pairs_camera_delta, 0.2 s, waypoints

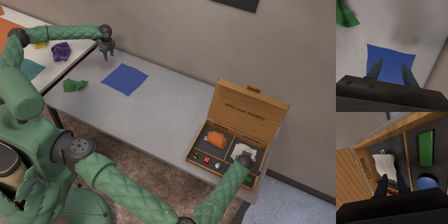R 417 269 1575, 24 10 97, -39 92 1, 24. L -410 -384 1973, -4 63 78, 53 -65 55, 51. Base. Camera 2258, 4 -63 -78

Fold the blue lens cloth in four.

R: position x=-18 y=-27 z=-26 rotation rx=-4.8 ry=-1.9 rz=+1.3 grip=+4 | L: position x=+0 y=+3 z=+3 rotation rx=-1.0 ry=-0.1 rz=+0.0 | base forward=+0 left=+0 turn_left=+0.0
